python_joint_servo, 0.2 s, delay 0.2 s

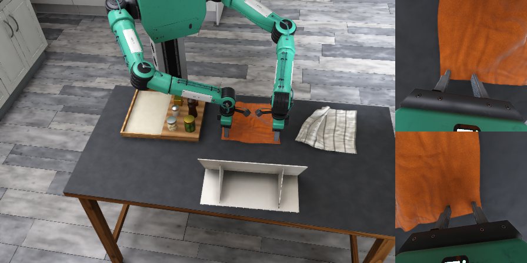R joints 76 2 -102 66 82 -74 8, 618 72 13, 0 -1 -100, 86 -51 0, 51. L joints 73 31 -91 61 82 -74 -89, 726 273 13, 0 0 -100, -87 50 0, 51. Torso joints 672. Base. Camera 1762 -395 1363, -65 18 -74, 33 94 -6
right.servo_j([1.331, 0.036, -1.779, 1.160, 1.424, -1.285, 0.136])
right.gripper.move(0.051)
left.servo_j([1.276, 0.538, -1.597, 1.058, 1.429, -1.294, -1.550])
left.gripper.move(0.051)
torso.move(0.672)
base.move(0.000, 0.000, 0.000)

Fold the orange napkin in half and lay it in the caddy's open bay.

right.servo_j([1.327, 0.034, -1.780, 1.158, 1.422, -1.283, 0.136])
right.gripper.move(0.041)
left.servo_j([1.273, 0.539, -1.597, 1.059, 1.429, -1.291, -1.559])
left.gripper.move(0.041)
